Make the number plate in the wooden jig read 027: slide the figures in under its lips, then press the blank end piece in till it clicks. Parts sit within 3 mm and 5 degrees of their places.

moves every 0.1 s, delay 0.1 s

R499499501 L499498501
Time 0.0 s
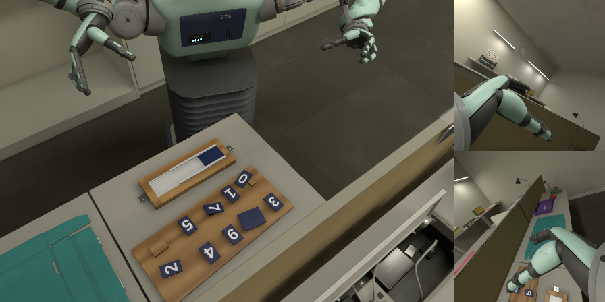C552 R446600372563540434423523441080t513490603i518589604m503590605e371583447 L563614407423497436439530573081t513510603i518411604m503411605e616614514

B501498505
B504491517
B509483532
R496500499 B513477546
B516471557
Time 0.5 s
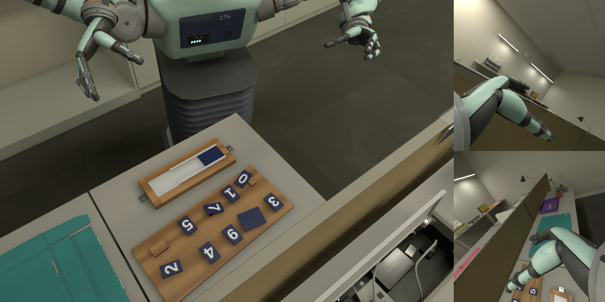C552 R451599366568540438427523435080t513490603i518589604m503590605e371583438 L566614409427497431434530569081t513510603i518411604m503411605e613613518

L499499500 B519467564
B520466568
B519468566
B517471560
B514475550
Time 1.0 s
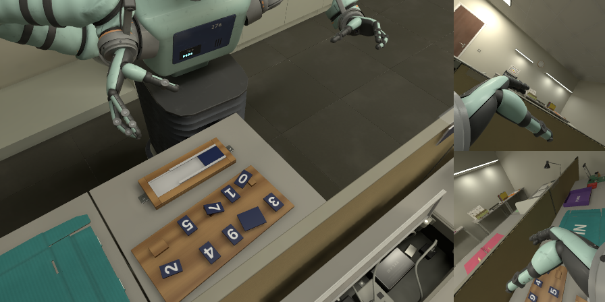C552 R472600347581540457445524420080t513490603i518589604m503590605e376583399 L572614417447498416419530550081t513510603i518411604m503411605e592614535

B510481537
B505489521
hold
hold
hold
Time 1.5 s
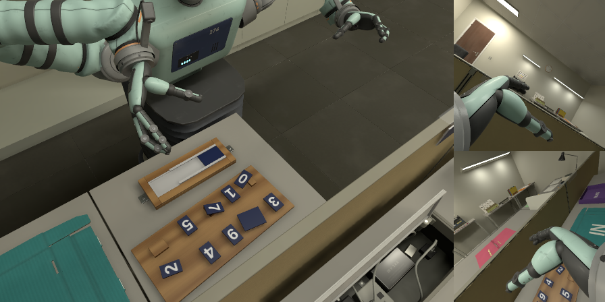C552 R481600342585540465453524415080t513490603i518589604m503590605e382583381 L575614421455498411415530542081t513510603i518411604m503411605e580614542

hold
hold
hold
hold
hold
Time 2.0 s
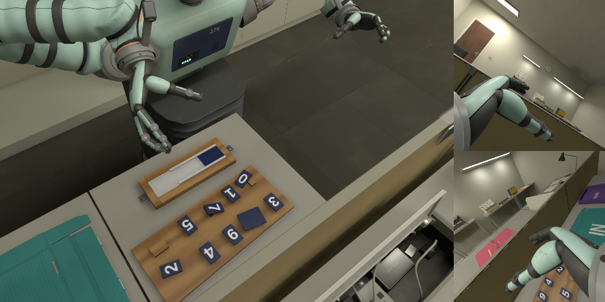C552 R481600342585540465453523415080t513490603i518589604m503590605e382583381 L575614421455497411415530542081t513510603i518411604m503411605e581614542

hold
hold
R498497501 L499497501
R498492502e500490505 L498491502e501496500
R497484503499500499500e499477511 L497484502499500499500e501488500
R496477503e499466514 L498478503e501477499
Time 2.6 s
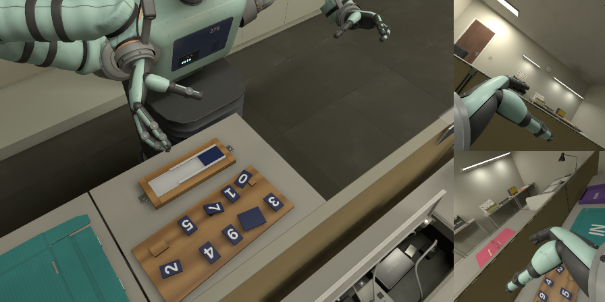C552 R481598343585540465453523415080t513490603i518589604m503590605e382582382 L575612422455497411415530542081t513510603i518411604m503411605e580614542

R497474503e501461515 L498474503e500471499
R498472502e502461515 L498471502e500470499
R498474500e503464513 L499473500e500470498
R499478499e503466511 L500478500e500468497
R499480500e503468510 L500480500e499467497
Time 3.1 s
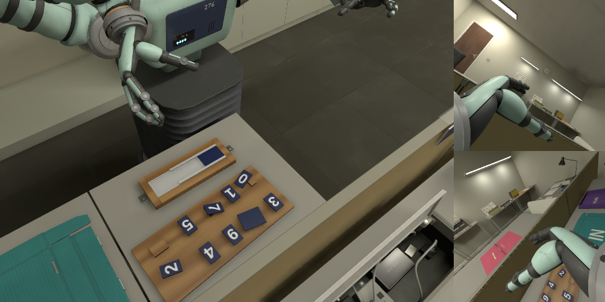C552 R480584344585539464453523415080t513490603i518589604m503590605e382562391 L574598423455497411415532542081t513510603i518411604m503411605e580600542

R499480500e503469509 L499479500e499468496
R499480501e504470508 L499479500e499466495
R499480501e504470508 L499480501e498462494
R499480500e504471507 L499480501e497459493
R499480499e504471507 L500480500e496454491
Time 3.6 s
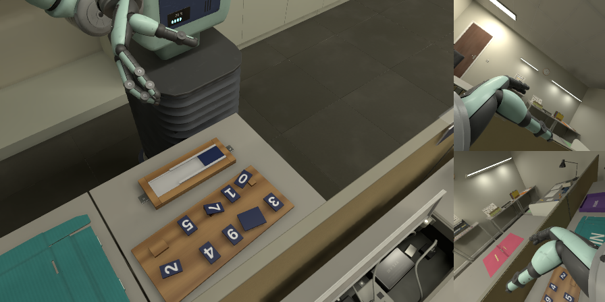C552 R481573344585539464453523415080t513490603i518589604m503590605e383545396 L574587422455497411415531542081t513510603i518411604m503411605e579581541

R499481499e505472506 L500480500e494449488
R499481500e505472506 L499481500e492446484
R500483500e506473505 L500483499e492447481
R500489499501500501500e506477503 L500489499501500501500e493458481
Re504488501 Le497478488
